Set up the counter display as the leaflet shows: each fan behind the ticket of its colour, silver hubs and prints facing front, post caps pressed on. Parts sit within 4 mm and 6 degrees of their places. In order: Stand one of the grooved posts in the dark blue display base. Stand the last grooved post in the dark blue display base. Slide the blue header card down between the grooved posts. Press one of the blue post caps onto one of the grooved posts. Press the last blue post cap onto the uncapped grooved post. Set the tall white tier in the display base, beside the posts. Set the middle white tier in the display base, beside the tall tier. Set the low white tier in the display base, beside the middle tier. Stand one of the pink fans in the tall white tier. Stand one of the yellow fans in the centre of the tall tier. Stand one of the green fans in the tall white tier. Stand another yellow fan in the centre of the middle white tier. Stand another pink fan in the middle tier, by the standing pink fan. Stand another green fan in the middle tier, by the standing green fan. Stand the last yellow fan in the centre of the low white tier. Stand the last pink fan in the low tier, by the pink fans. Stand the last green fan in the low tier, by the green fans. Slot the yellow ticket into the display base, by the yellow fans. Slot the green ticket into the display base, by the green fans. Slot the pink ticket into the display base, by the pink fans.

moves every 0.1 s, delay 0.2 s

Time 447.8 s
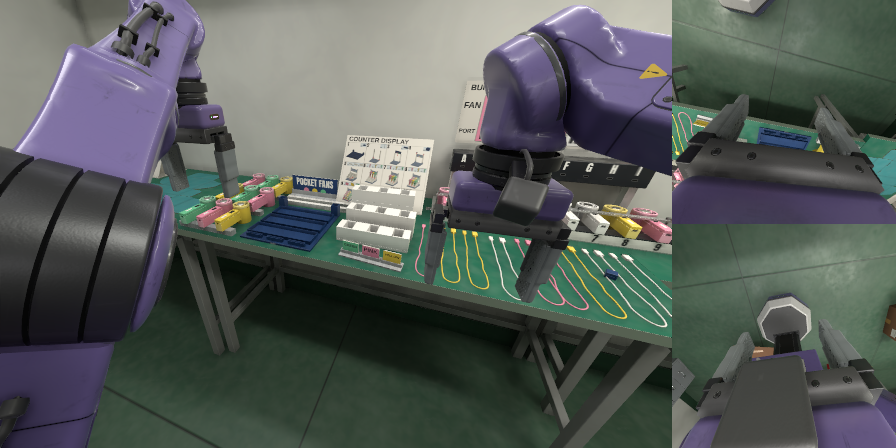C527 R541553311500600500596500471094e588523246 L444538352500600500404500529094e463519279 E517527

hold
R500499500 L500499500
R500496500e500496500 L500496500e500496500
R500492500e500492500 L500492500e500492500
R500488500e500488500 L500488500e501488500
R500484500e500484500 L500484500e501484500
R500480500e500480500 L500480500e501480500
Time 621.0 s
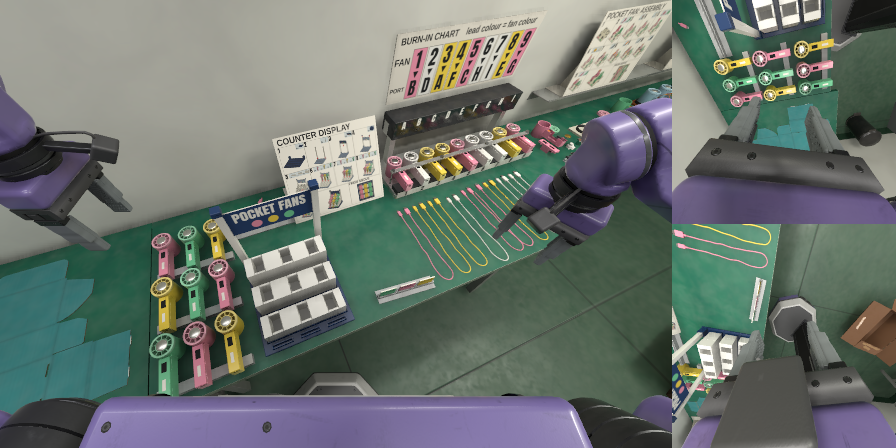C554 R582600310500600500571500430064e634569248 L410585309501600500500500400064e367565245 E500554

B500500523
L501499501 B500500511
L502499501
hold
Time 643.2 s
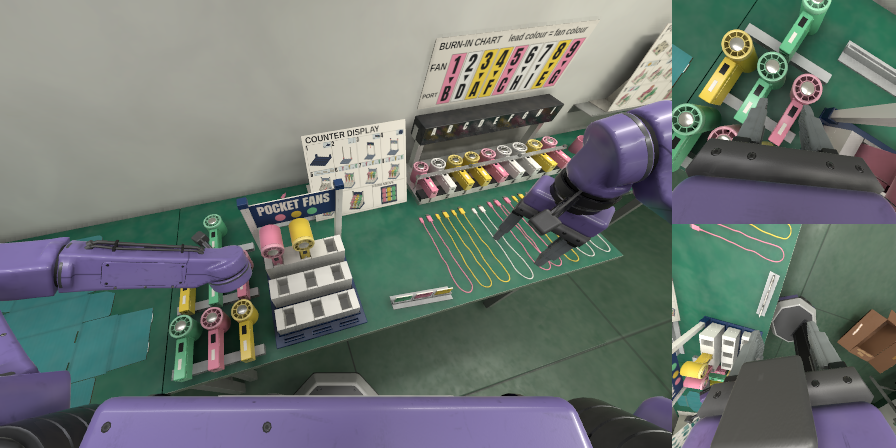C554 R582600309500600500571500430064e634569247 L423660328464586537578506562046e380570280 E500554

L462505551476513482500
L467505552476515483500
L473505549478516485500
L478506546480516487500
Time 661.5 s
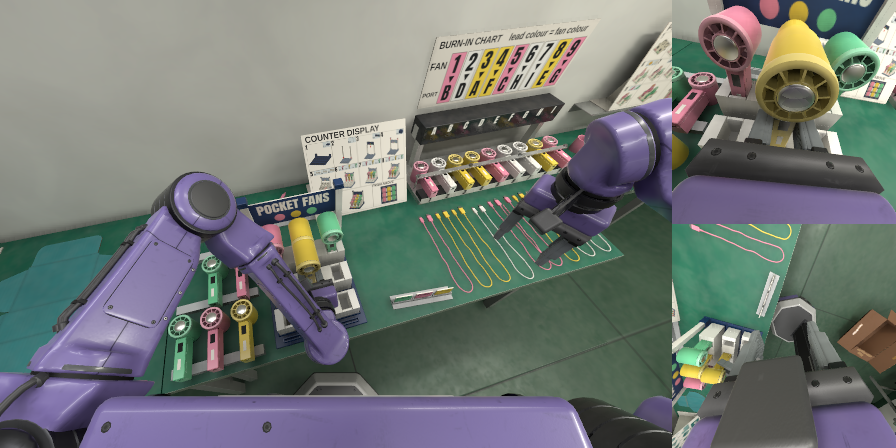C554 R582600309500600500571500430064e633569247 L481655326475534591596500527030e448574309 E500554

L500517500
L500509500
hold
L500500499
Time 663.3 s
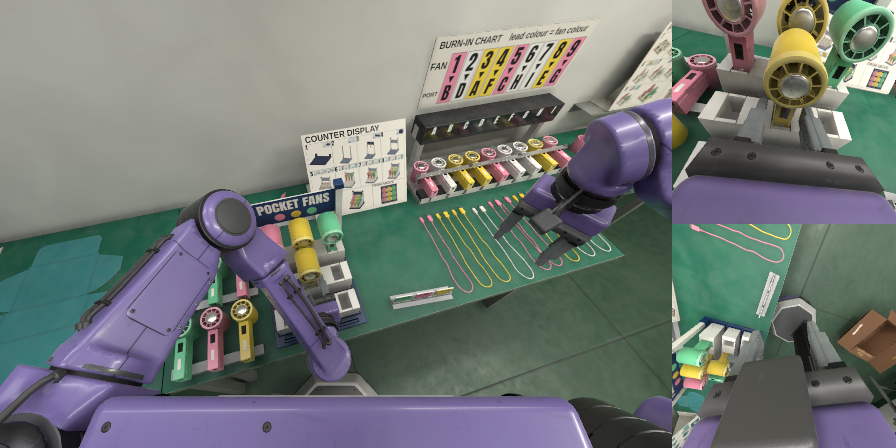C554 R582600309500600500571500430064e633569247 L483661317475534591596499526046e457579307 E500554

L497462478482488503500
L492451479476484503500e463464508
L485443482471482501500e447459506
L477441487470482498500e431463502
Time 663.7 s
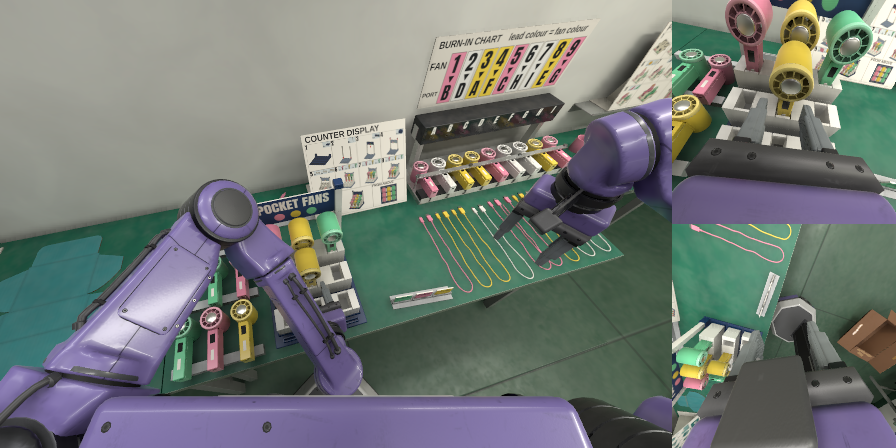C554 R582600309500600500571500430064e633569247 L484653309468544584594505533046e455574307 E500554

L468444496470484495500e414475495
L460449505472486492500e404484485
L453455514474489490500e400493473
L450461521477492489500
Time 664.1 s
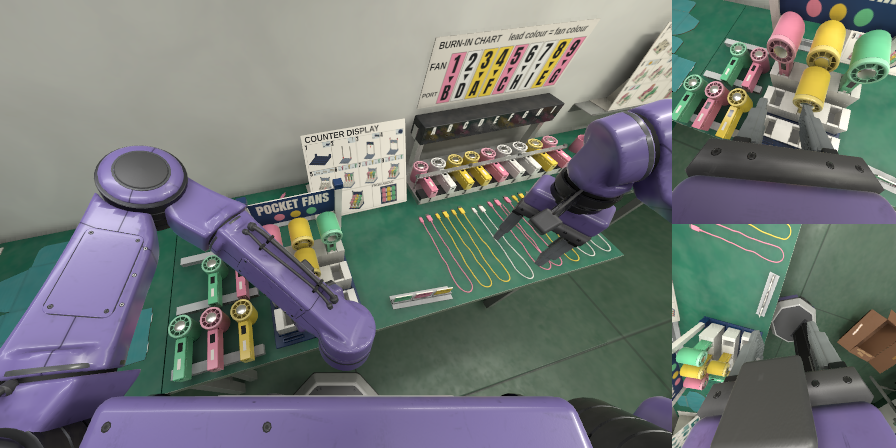C554 R582600309500600500571500430064e633569247 L477633304455569556586518547046e433562309 E500554

L448466526479496487500
L448469529481499486500
L447472531483503484500
L447474533485506483500
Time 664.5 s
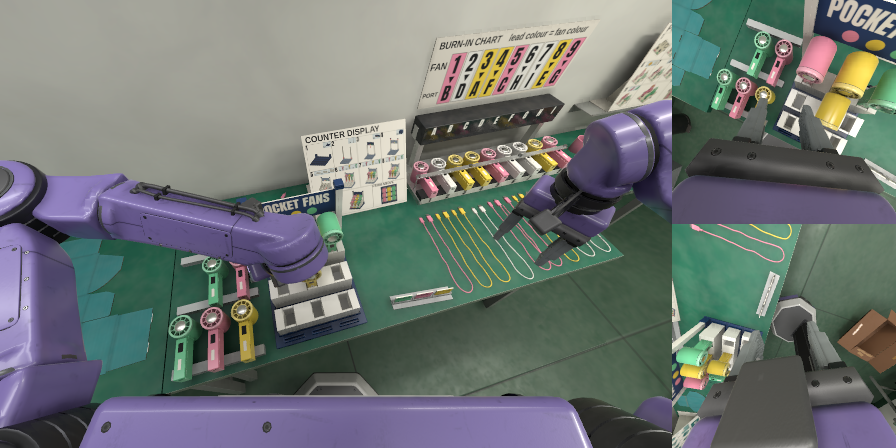C554 R582600309500600500571500430064e634569247 L461618310461588527584522550046e399561297 E500554

L449476534486510482500
L451478533487512482500
L458481529490513484500
L469485522493511488500
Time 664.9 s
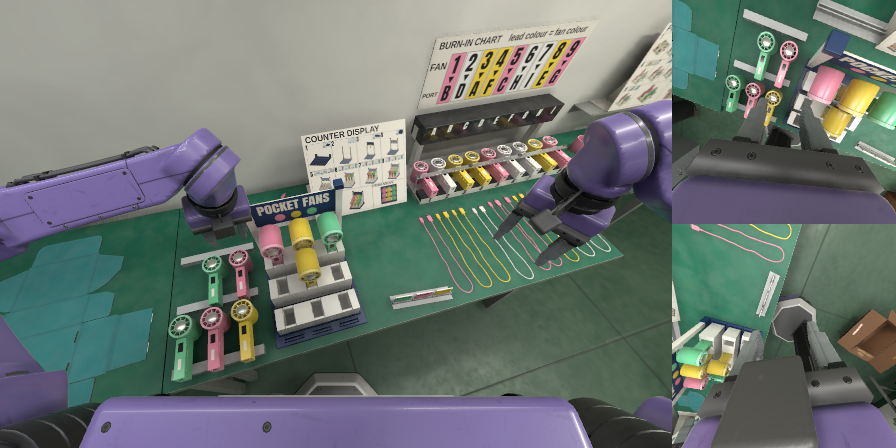C554 R582600309500600500571500430064e634569247 L441608323485598508592511539046e377564274 E500554

L481490513496508492500
L491495506
L497498502
hold
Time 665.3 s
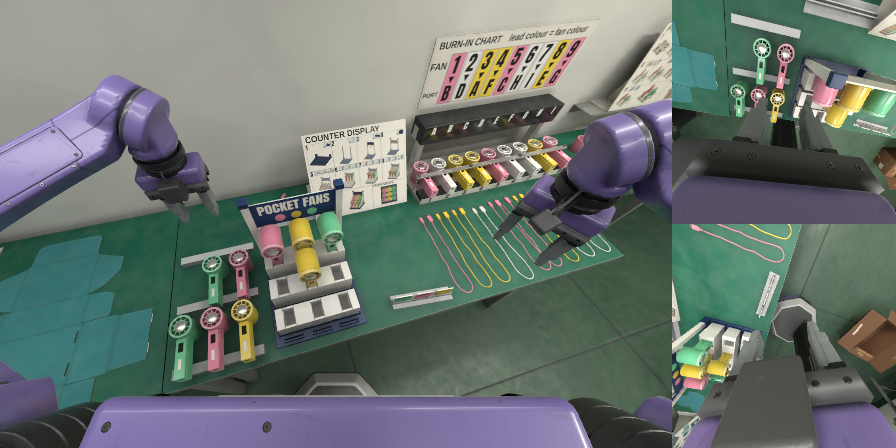C554 R582600309500600500571500430064e634569247 L430603330500600500596500526046e374564269 E500554

hold
hold
hold
B499500500
B492500500
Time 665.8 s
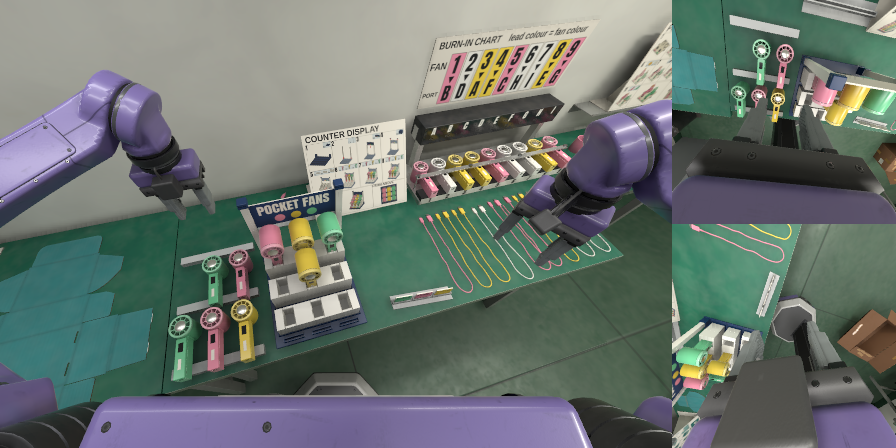C554 R582600309500600500571500430064e633569247 L429603331500600500597500526046e374564270 E500554

B478500501
L500499497500500500500 B462500501
B450500501
B443500501
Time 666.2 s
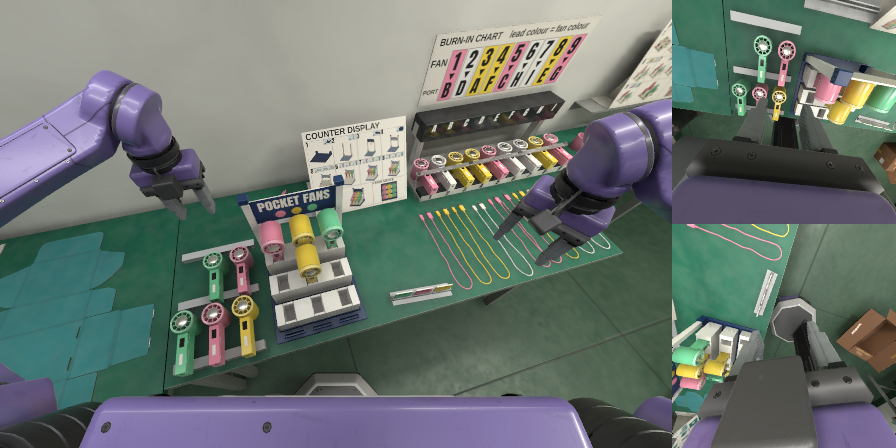C555 R582601309500600499571499430064e633569246 L429603330500600500597500526046e374564269 E500554

B442500502
B447500502
B456500502
B470500501
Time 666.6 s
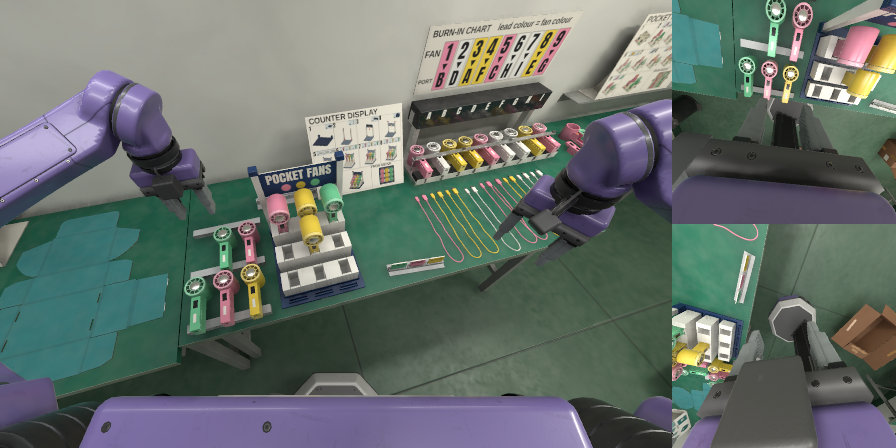C554 R582600310500600500571500430064e633569249 L430602331500600501597500526046e374564271 E500554

B486500500
hold
hold
hold
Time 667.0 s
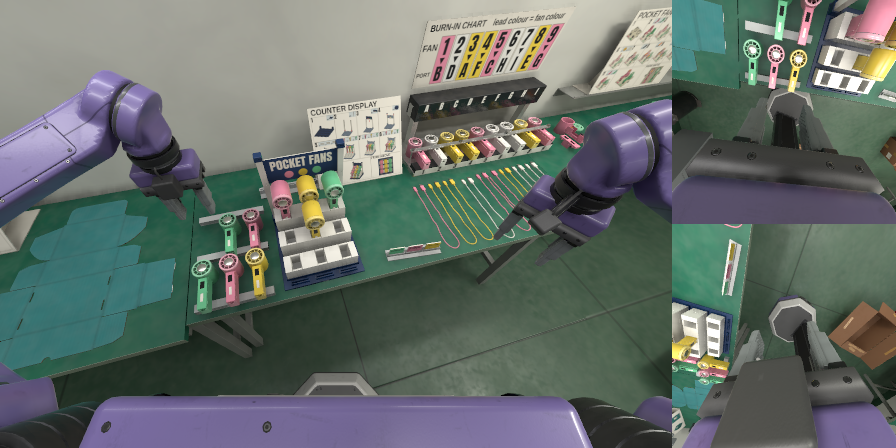C554 R582600310500600500571500430064e633569248 L430603331500600501597500526046e374564271 E500554

hold
hold
hold
hold
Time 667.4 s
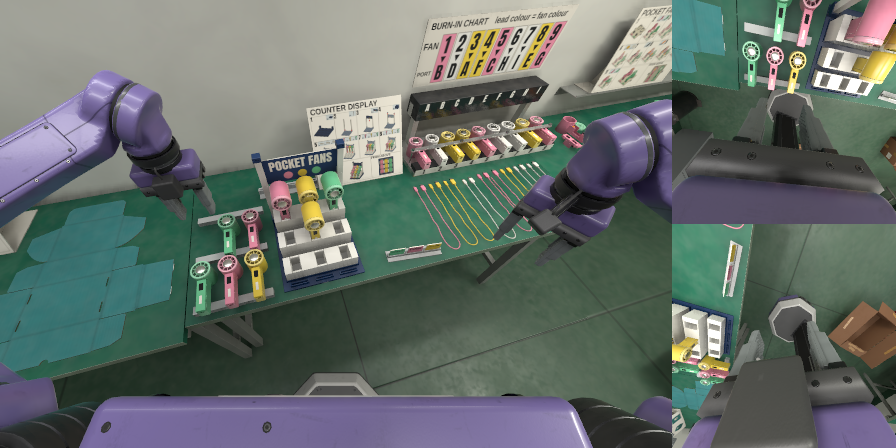C554 R582600309500600500571500430064e633569247 L430603331500600500597500526046e374564269 E500554

hold
hold
hold
hold
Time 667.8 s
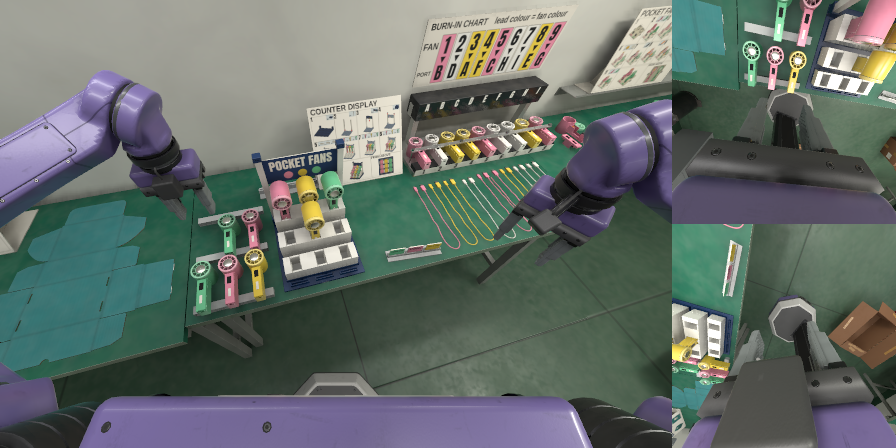C554 R582600309500600500571500430064e633569247 L429603331500600500597500526046e374564269 E500554

L500507504
L500516512
L500531523
L500543532
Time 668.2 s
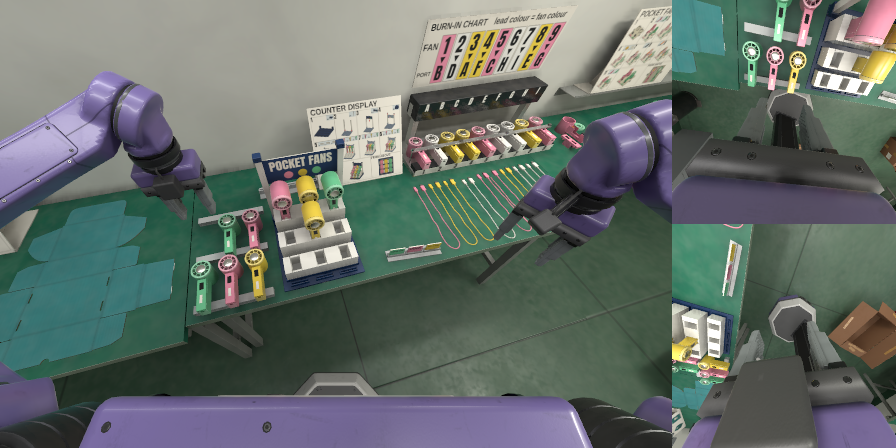C554 R582600309500600500571500430064e633569247 L429604332500600500597500526046e374564270 E500554

L500553539
L500557542
L500559543
L500559543
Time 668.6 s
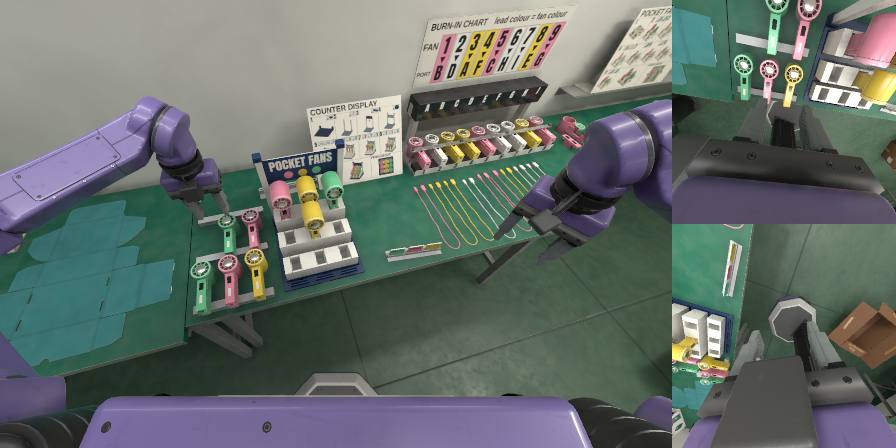C554 R582600309500600500571500430064e633569247 L430619343500600499597500526046e377568276 E500554

L500560542
L500562540e527528527
L500563537e528531524
L500563533
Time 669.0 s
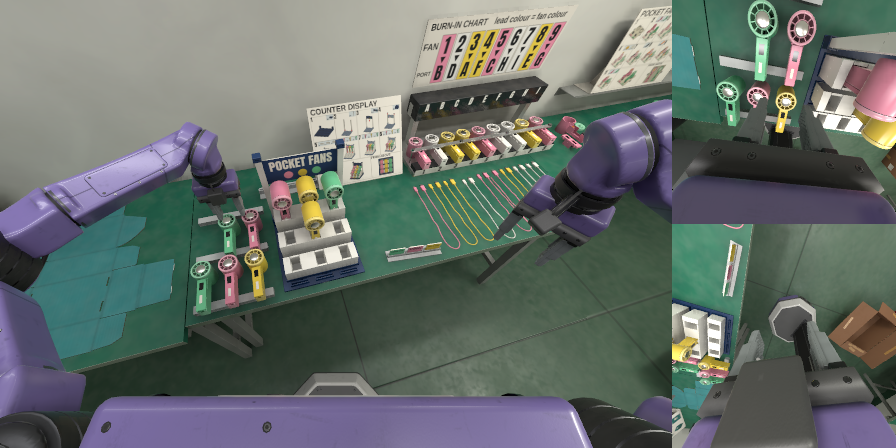C554 R582600309500600500571500430064e633569247 L429640358500600499597500526046e384574286 E500554

L500558527
L500551520
L500537511
L499524505
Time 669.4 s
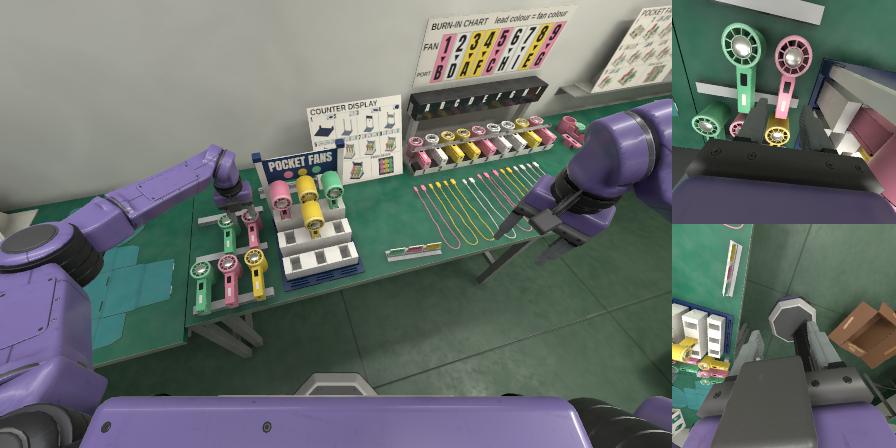C554 R582600309500600500571500430064e633569247 L429661369500600499597500526046e395585294 E500554

L500511502
hold
hold
L500500500
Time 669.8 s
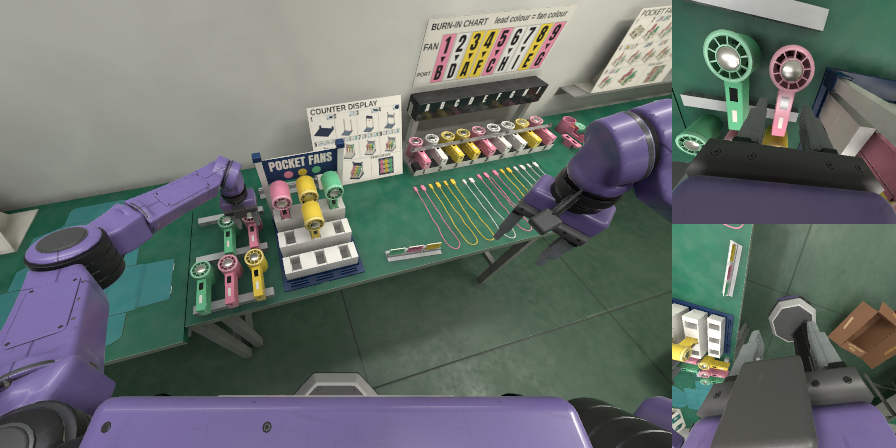C554 R582600309500600500571500430064e633569247 L429670371500600500597500526046e400590296 E500554

hold
L500501500
L500505500
L500510500
L500517500
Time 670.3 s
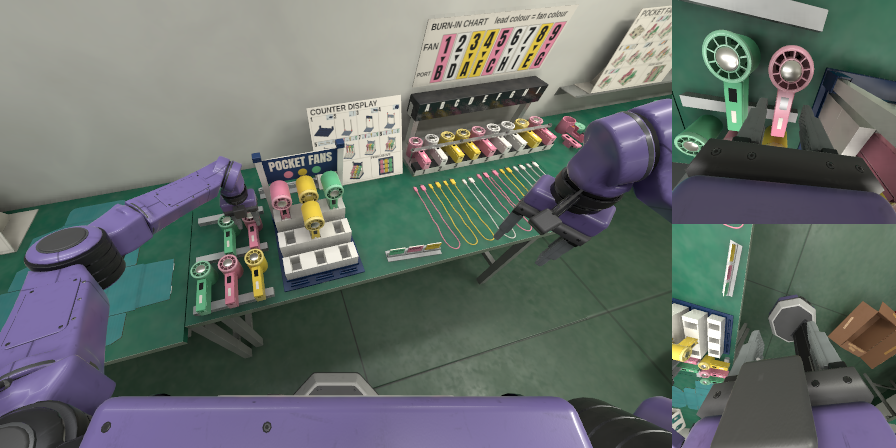C554 R582600309500600500571500430064e633569247 L429670371500600500597500526046e400590296 E500554

L500523500
L500527500
L500528500
L500524500
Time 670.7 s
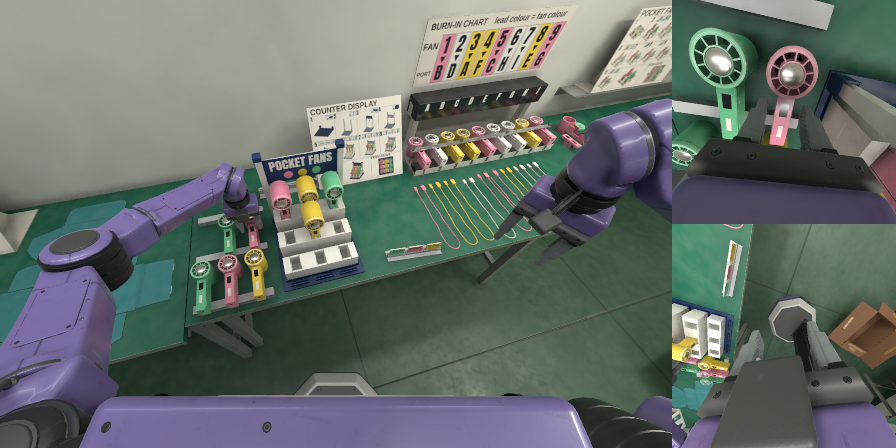C554 R582600309500600500571500430064e633569247 L429676371500600500597500526046e402592296 E500554

L500519500
L500510500
hold
hold
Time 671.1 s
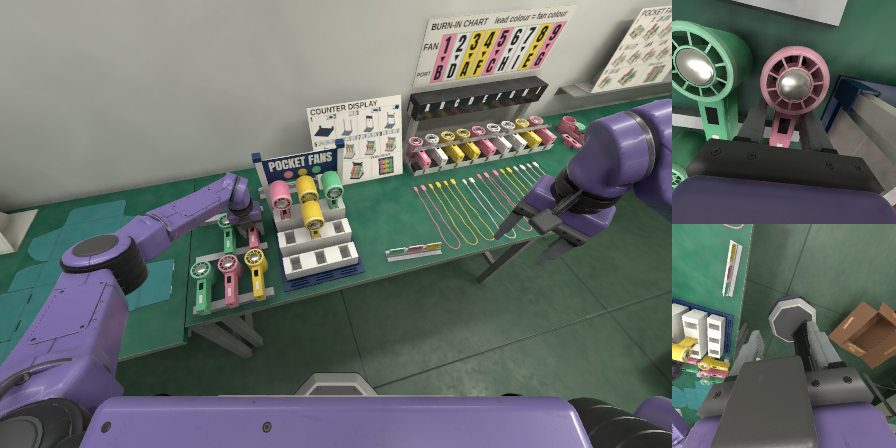C554 R582600309500600500571500430064e633569247 L429685371500600500597500526046e406597297 E500554

hold
L500500500500500500460
L500500500500500500460
L500500500500500500470
hold
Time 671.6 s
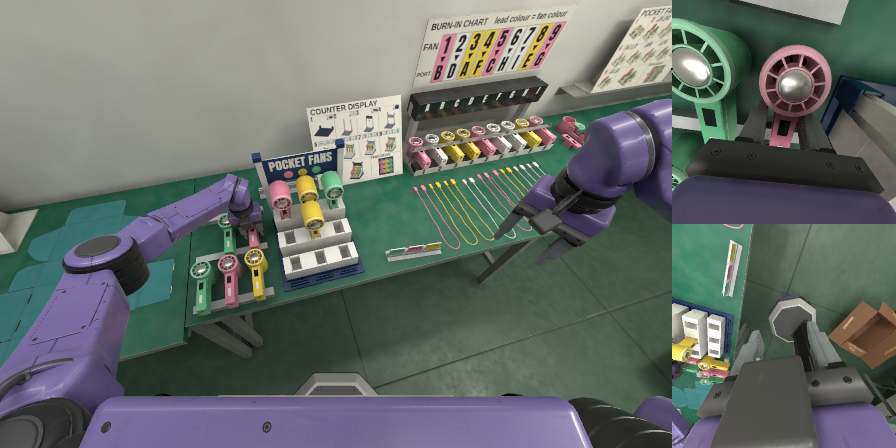C554 R582600309500600500571500430064e633569247 L430685371500600500597500526030e406597297 E500554

hold
L500496500
L500490501
L499479503502500501500
L499468505505499503500
L499454509511499506500
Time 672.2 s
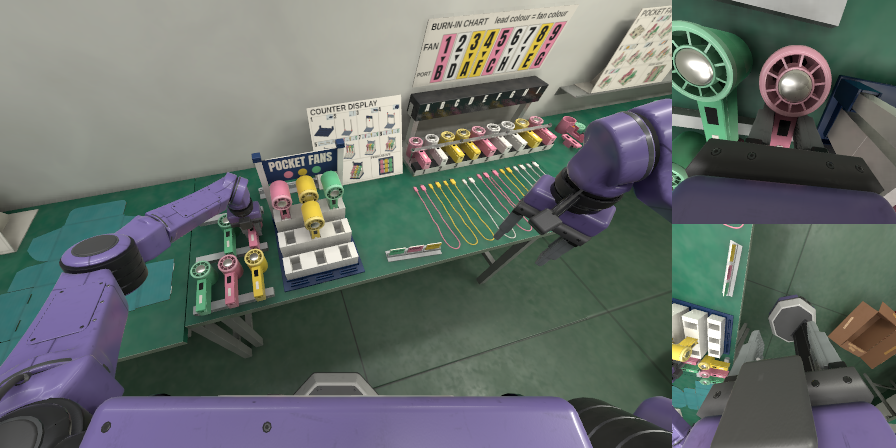C554 R582600309500600500571500430064e633569247 L430682371500600501597500526030e404596297 E500554

L501444512518499510500e474477490
L503439507525499513500e469475485
L507440498531499515500
L512447483534500516500
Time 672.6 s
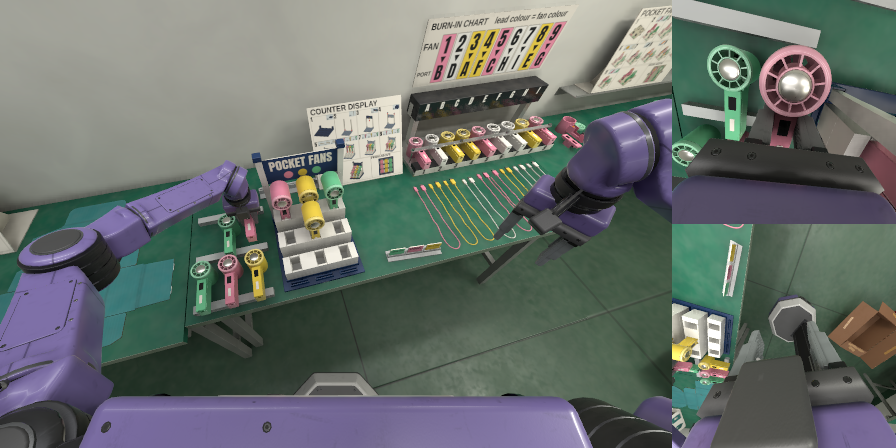C554 R582600309500600500571500430064e633569247 L430664375489597520596505528030e395588293 E500554

L518455469535501515500
L524466457535502514500
L530475451535503513500
L535485450536504511500e506508504
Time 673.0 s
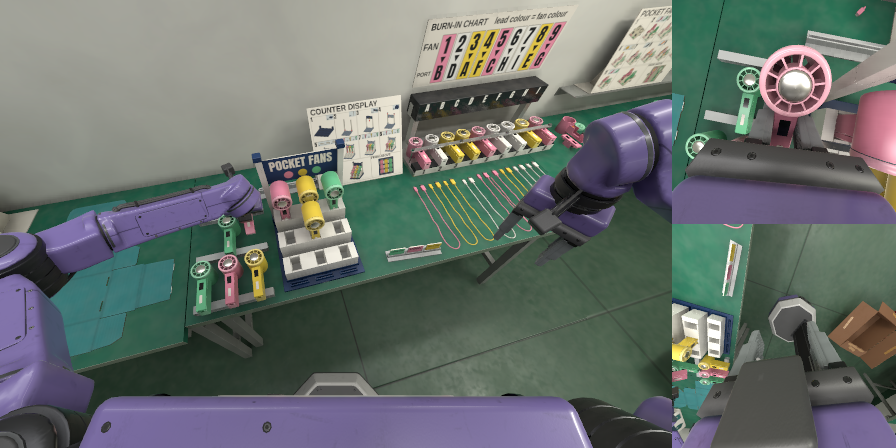C554 R582600309500600500571500430064e633569247 L434649368474581553595510530030e387582287 E500554

L540492454536504510500
L544498466537505508500
L547501482537505506500
L545504504534505504500
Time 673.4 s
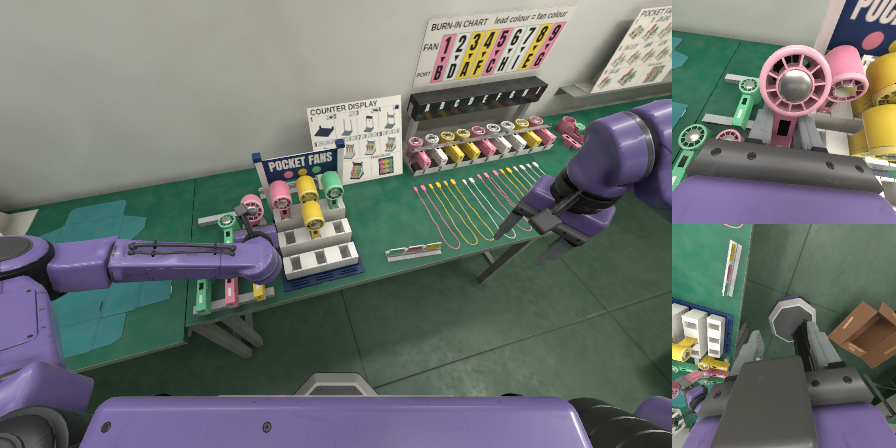C554 R582600309500600500571500430064e633569247 L446643351469546583595510530030e387583287 E500554

L541506521530504502500
L528507530522503501500
L515508530513502500500
L504507524506502500500
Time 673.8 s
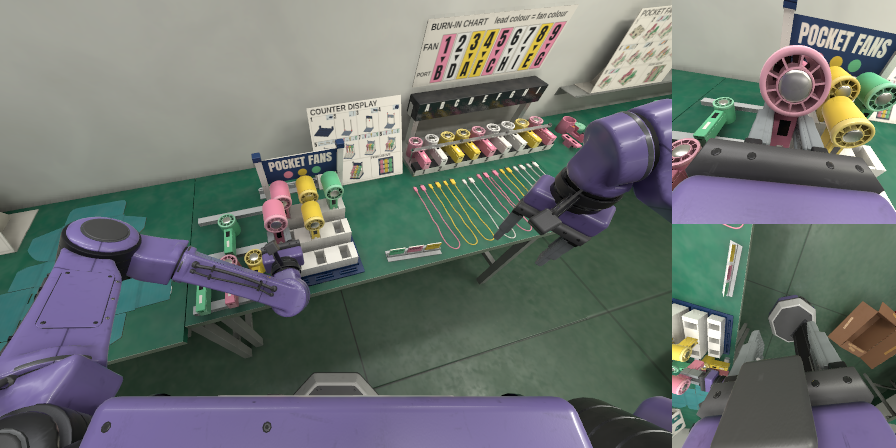C554 R582600309500600500571500430064e633569247 L462645354472505596596501528030e410591301 E500554

L499506516
L498504508
hold
hold
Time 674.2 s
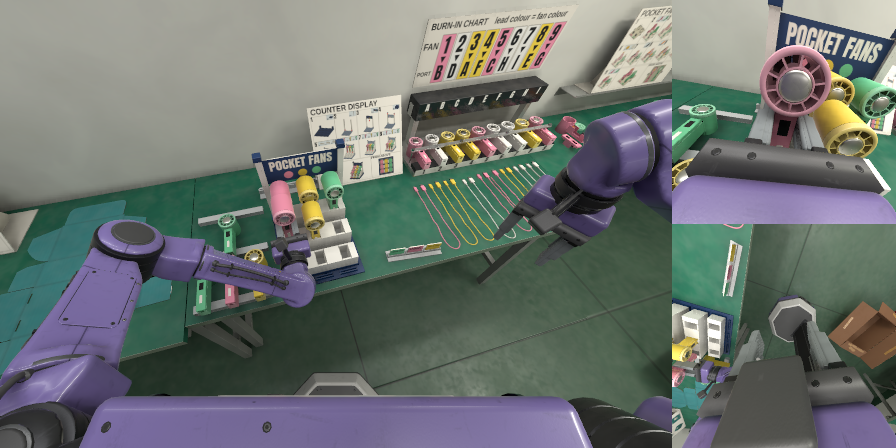C554 R582600309500600500571500430064e633569247 L463647361474500597597500526030e413593302 E500554

hold
L500499500
L500500500
L500503500
L501508499
L501515498
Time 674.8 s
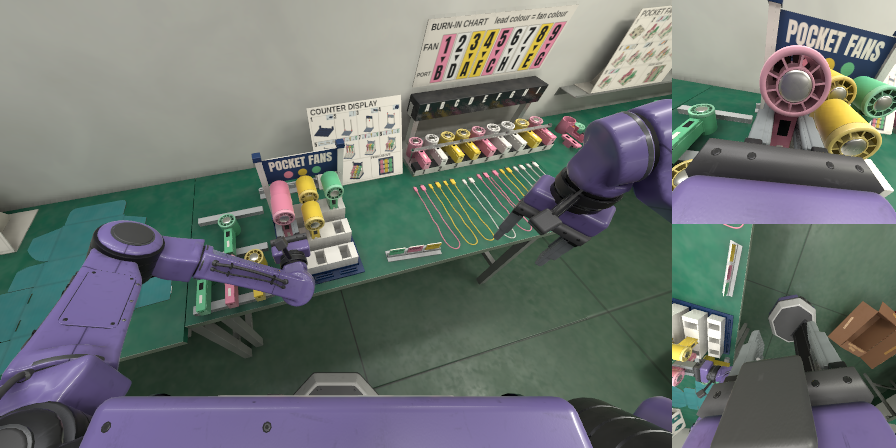C554 R582600309500600500571500430064e633569247 L463647361474500597597500526030e413594301 E500554

L500520499501500500500
L499524499
L500525500
L500521500
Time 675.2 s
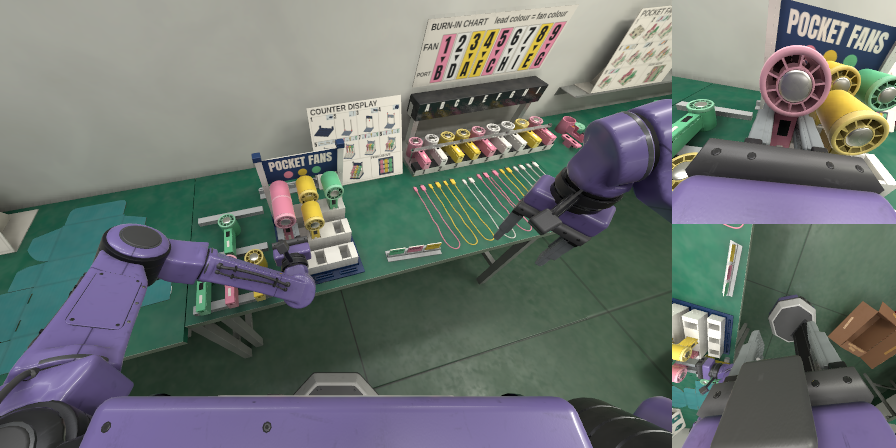C554 R582600309500600500571500430064e633569247 L463652361474500597597500526030e414597301 E500554

L500516500
L500509500
L500504500
hold
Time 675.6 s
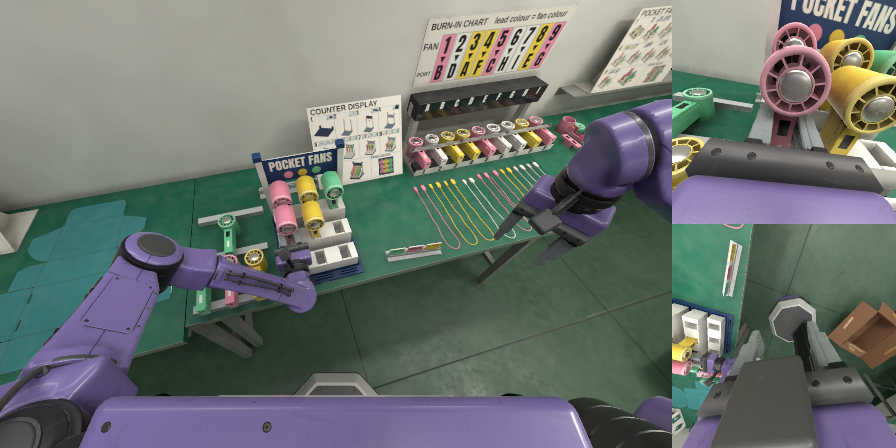C554 R582600309500600500571500430064e633569247 L463660361474499597597500526030e418602300 E500554

hold
L500500500500500500516
hold
hold
hold
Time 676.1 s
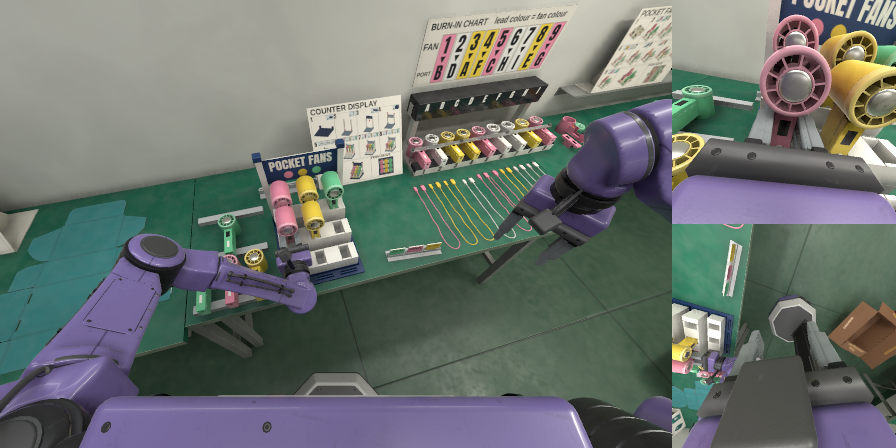C554 R582600309500600500571500430064e633569247 L463661361474500597597500526046e418602300 E500554

L500500497
L501500492
L504500483e499503498
L506500473499500500500
L503501465495500499500
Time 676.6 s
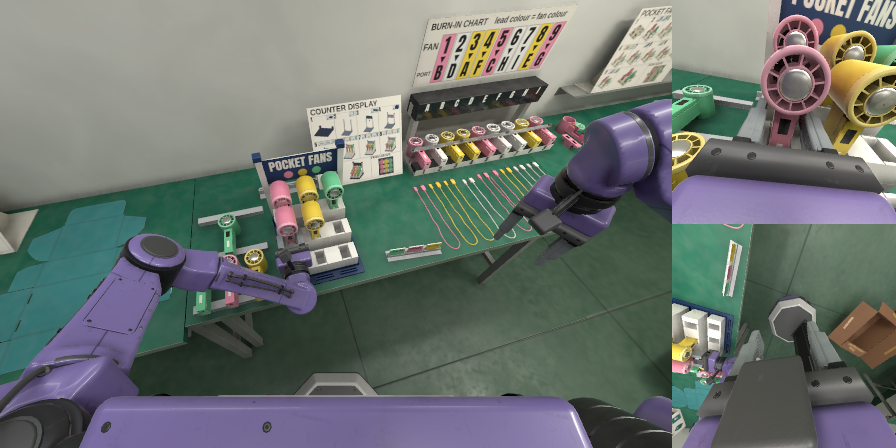C554 R582600309500600500571500430064e633569247 L463661360474500597597500526046e418602300 E500554

L495502461489500497500
L483502464480500495500
L470502470471500493500
L461501479465499491500
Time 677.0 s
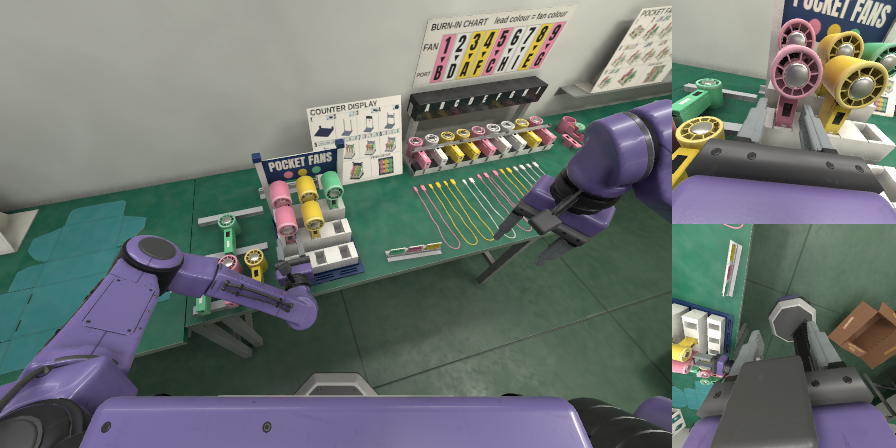C554 R582600309500600500571500430064e633569247 L464661349474505596597500526046e416602299 E500554

L456500486462499490500
L455499494461499489500
L455498502460500488500
L455498510460500488500
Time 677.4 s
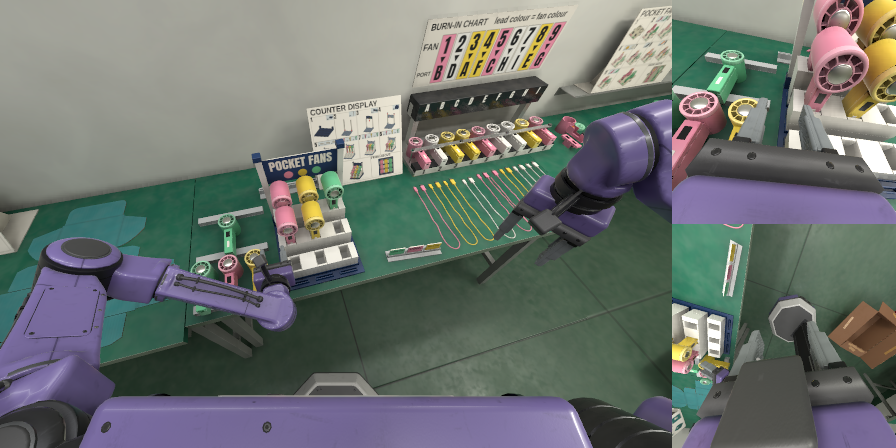C554 R582600309500600500571500430064e633569247 L450662340476549584596502526046e389589288 E500554

L455498517460500488500
L454499524460499488500
L454500530460499488500e500487502
L457501535462499488500
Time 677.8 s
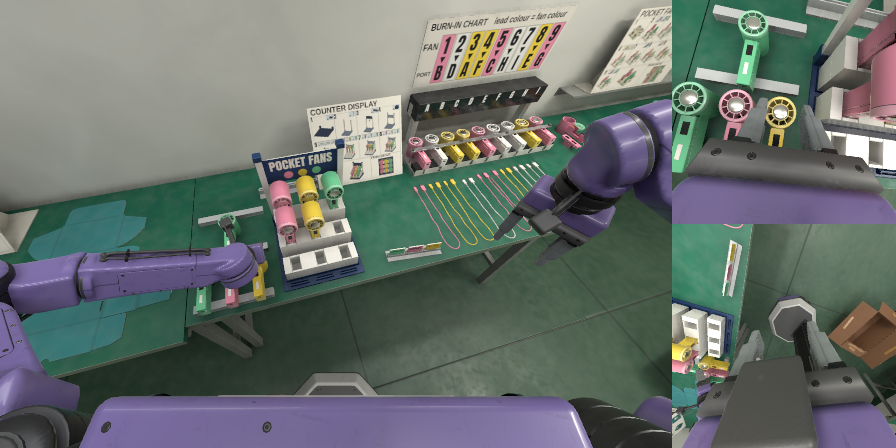C554 R582600309500600500571500430064e633569247 L436662343483581556596502526046e378581277 E500554

L461503536465500489500
L466506535468500490500
L471511531473500491500
L478516525479500493500
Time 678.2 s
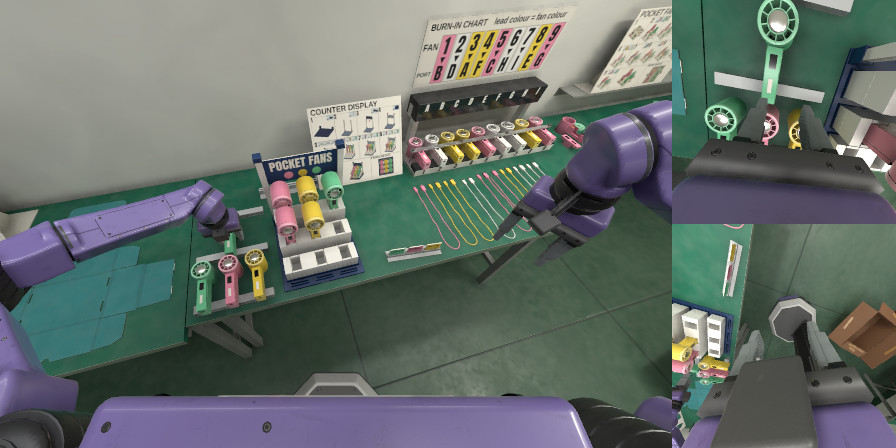C554 R582600309500600500571500430064e633569247 L418663356497600508596501527046e384578285 E500554

L486517515488500496500
L493514507
L496509501
L498503500
